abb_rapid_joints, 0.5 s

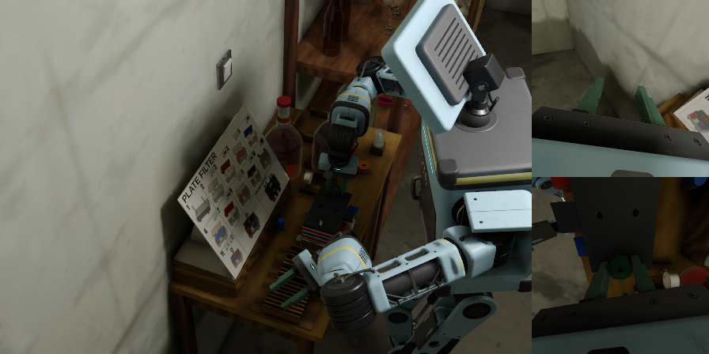R joints 59 55 -74 132 -119 91 -7, 293 -220 125, 0 1 -100, 99 -17 0, 35. L joints 93 29 -124 122 15 -112 -46, 450 220 190, 80 47 -38, 50 -86 0, 50. Torso joints 510. Base. Camera 448 1156 1544, 3 -71 -71, -100 -4 0
T_ROB_R: MoveAbsJ [58.6,55.2,-73.8,132.1,-118.8,90.9,-6.9], vmax, fine, tool0;
T_ROB_R: g_MoveTo 34.7;
T_ROB_L: MoveAbsJ [92.7,28.7,-123.9,121.8,14.9,-112.1,-45.8], vmax, fine, tool0;
T_ROB_L: g_MoveTo 50.3;
Set_torso [510.4];
Set_base [0.0,0.0,0.0];

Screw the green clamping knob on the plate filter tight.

T_ROB_R: MoveAbsJ [51.8,53.6,-65.8,131.6,-120.1,95.3,49.7], vmax, fine, tool0;
T_ROB_R: g_MoveTo 26.9;
T_ROB_L: MoveAbsJ [92.7,28.6,-123.9,121.8,15.0,-112.1,-45.8], vmax, fine, tool0;
